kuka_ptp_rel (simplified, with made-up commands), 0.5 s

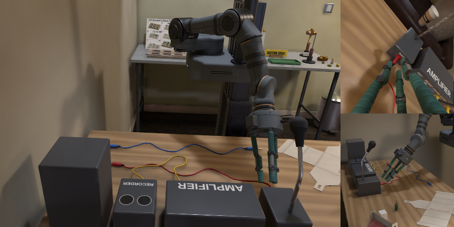R joints -37 -90 69 80 83 -30 53, -73 642 78, 0 69 -72, 1 72 69, 31. Torso joints 787. Base. Camera 234 1310 588, -1 -91 -43, -100 -1 5

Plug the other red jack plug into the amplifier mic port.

PTP_REL {A1 -10.88, A2 12.89, A3 -12.45, A4 14.67, A5 23.50, A6 -1.62, A7 -8.50}
